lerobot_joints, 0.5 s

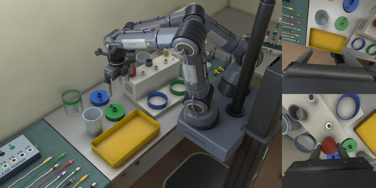R joints -48 70 -28 54 10 71 161, 527 136 189, 0 0 -100, -76 65 0, 54. L joints 23 0 5 104 -20 71 -2, 350 379 317, 0 -1 -100, 17 -99 1, 110. Torso joints 580. Base. Camera -383 999 1121, 52 -54 -66, -72 -70 0
{"right_j1.pos": -48.2, "right_j2.pos": 70.2, "right_j3.pos": -27.7, "right_j4.pos": 53.7, "right_j5.pos": 10.5, "right_j6.pos": 70.9, "right_j7.pos": 161.3, "right_grip.pos": 49, "left_j1.pos": 23.2, "left_j2.pos": 0.0, "left_j3.pos": 5.5, "left_j4.pos": 103.8, "left_j5.pos": -19.9, "left_j6.pos": 71.0, "left_j7.pos": -2.2, "left_grip.pos": 100, "t1.pos": 580.4, "forward.pos": 0.0, "left.pos": 0.0, "turn_left.pos": 0.0}

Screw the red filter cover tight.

{"right_j1.pos": -47.7, "right_j2.pos": 70.1, "right_j3.pos": -26.4, "right_j4.pos": 53.5, "right_j5.pos": 9.1, "right_j6.pos": 71.1, "right_j7.pos": 155.2, "right_grip.pos": 58, "left_j1.pos": 23.2, "left_j2.pos": 0.0, "left_j3.pos": 5.5, "left_j4.pos": 103.8, "left_j5.pos": -19.9, "left_j6.pos": 71.0, "left_j7.pos": -2.1, "left_grip.pos": 100, "t1.pos": 580.4, "forward.pos": -0.1, "left.pos": 0.0, "turn_left.pos": 0.0}
